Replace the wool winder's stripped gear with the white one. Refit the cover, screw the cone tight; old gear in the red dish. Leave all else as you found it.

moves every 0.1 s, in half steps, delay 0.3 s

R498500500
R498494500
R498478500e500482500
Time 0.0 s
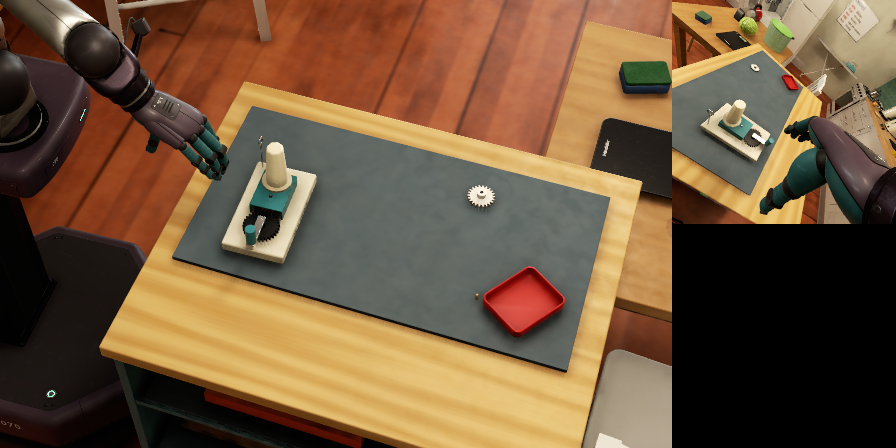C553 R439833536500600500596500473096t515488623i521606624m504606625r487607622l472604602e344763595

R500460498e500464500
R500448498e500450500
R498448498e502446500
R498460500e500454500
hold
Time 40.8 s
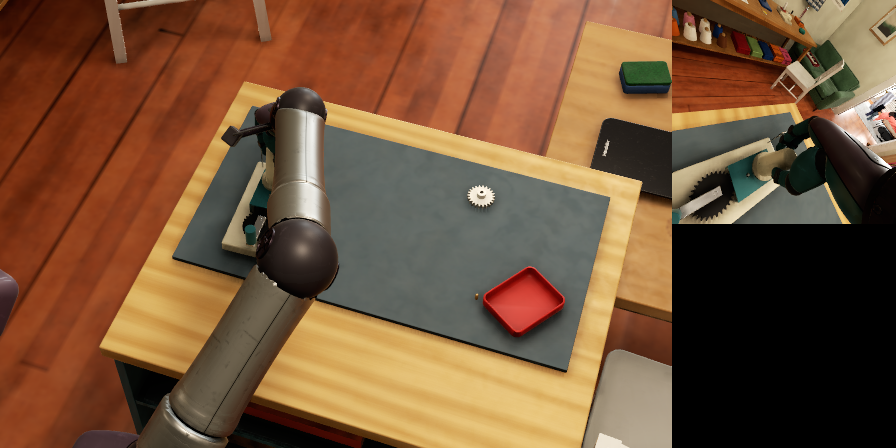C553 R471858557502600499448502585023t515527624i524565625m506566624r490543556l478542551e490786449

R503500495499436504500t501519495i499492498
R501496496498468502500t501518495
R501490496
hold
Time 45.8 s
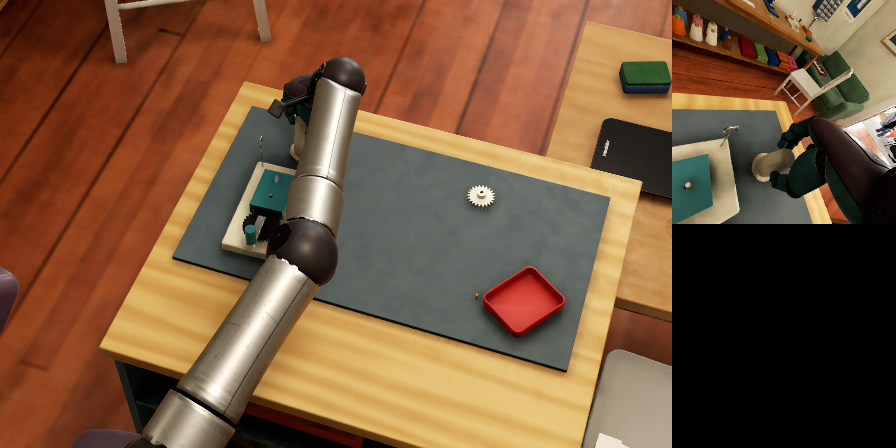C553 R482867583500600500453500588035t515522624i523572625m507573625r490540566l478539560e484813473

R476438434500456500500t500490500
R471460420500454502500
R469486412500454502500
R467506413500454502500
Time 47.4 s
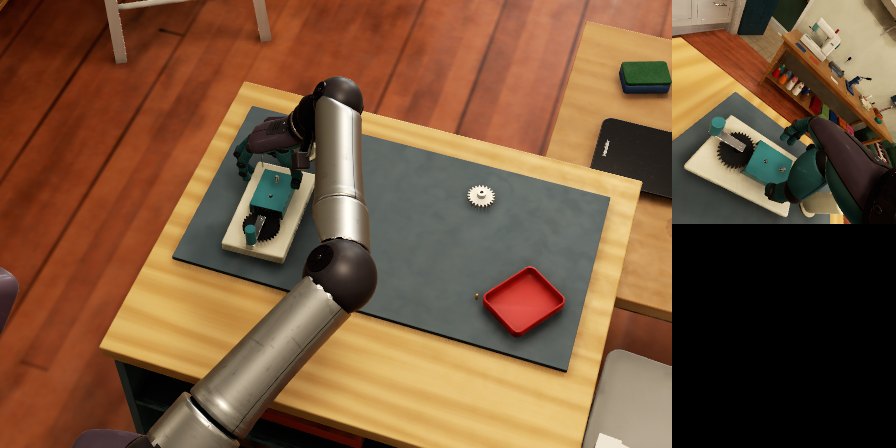C553 R469866551500600500405500530068t515505624i523588625m507588625r490540566l478539560e498806458

hold
R500512498
R499528496498498500500
R499542496
R500548498
R500544498
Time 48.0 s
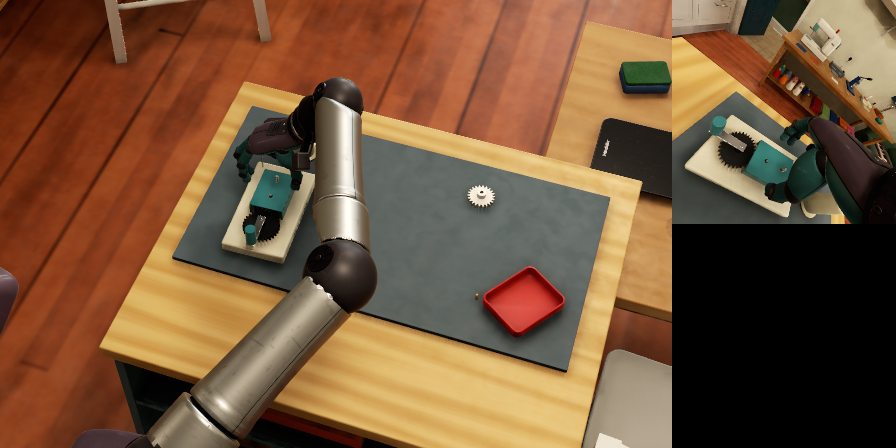C553 R469867551500600500405500530068t515505624i523588625m507588625r490540566l478539560e498807459

R500536498t500507500i500493500m500494500
Rt500513500i500487500m500488500
Rt500513500i500488500m500488500
Rt500502500i500499500m500501500
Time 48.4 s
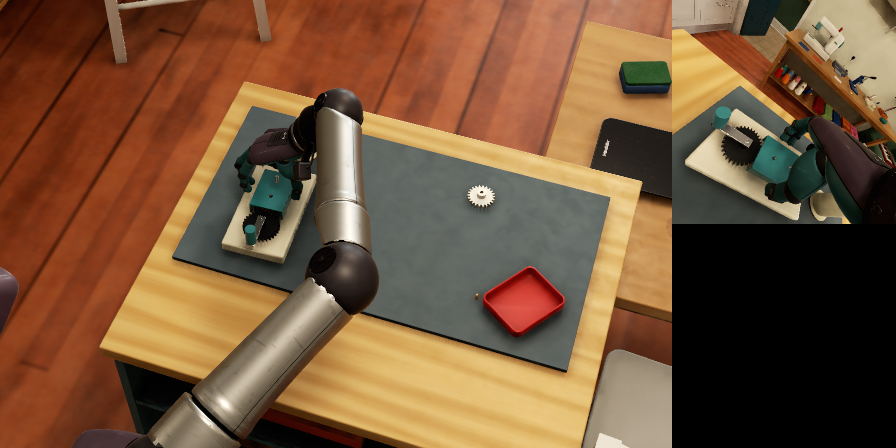C553 R469875551500600499404500529068t515505624i523588625m507588625r490540566l478539560e499810460

Rt501510500i500498500m500500499r500500498l501501498
Rt501518498i499494500m499496499r500500497
Rt501521497i499491499m499492498l501500497
Rt501521497i499488499m500490499r500500497l500500497
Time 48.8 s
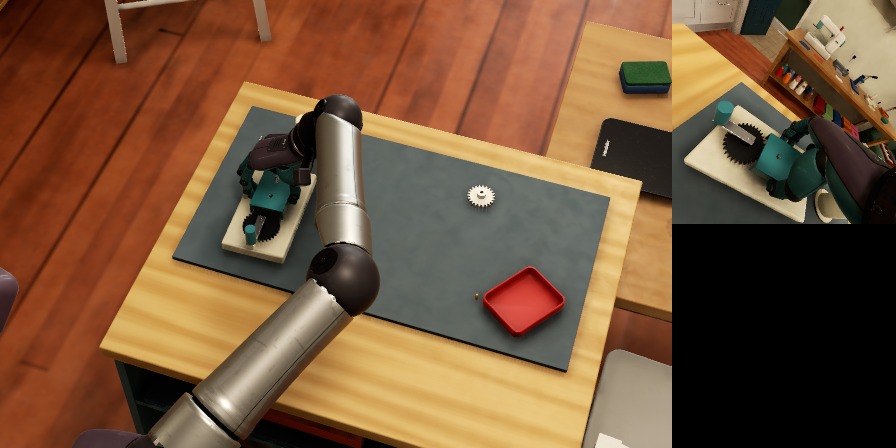C553 R469877551500600499404500529056t515510624i524581625m507582625r490540566l478539560e499810460

Rm500489498r500500497
R500492498r500500497l501500498
R500478498r500500497l501501498
R501462496502502500500
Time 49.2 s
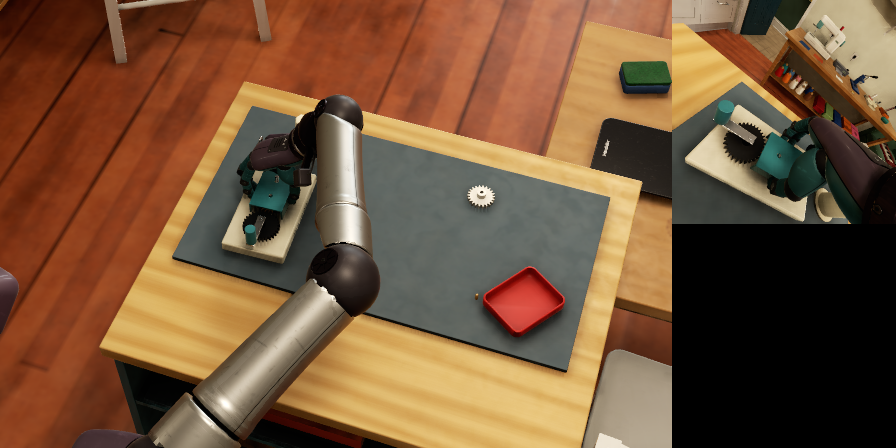C553 R470877551500600499404500529054t515513624i524582625m506582625r490540563l479539556e499811460

R503446495502506500500r500501497l500500498
R520444488500512500500l500500498
R545448478500520500500
R574468464500528500500r499501498l500501499
